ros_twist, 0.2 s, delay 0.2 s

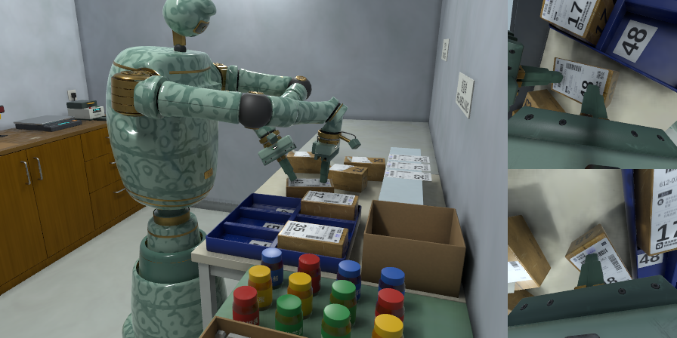R 516 70 79, -10 1 -100, -10 -99 0, 0. L 422 48 84, 54 -8 -84, -83 -21 -51, 0. Base. Camera 713 -1088 475, -33 90 -30, 94 34 -2

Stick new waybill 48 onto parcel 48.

right_twist: {linear: {x: 0.001, y: -0.001, z: 0.016}, angular: {x: 0.00, y: 0.00, z: 0.00}}
right_gripper: {position: 0.000}
left_twist: {linear: {x: 0.042, y: 0.219, z: 0.021}, angular: {x: 0.01, y: 0.03, z: -0.02}}
left_gripper: {position: 0.000}
cmd_vel: {linear: {x: 0.000, y: 0.000}, angular: {z: 0.00}}
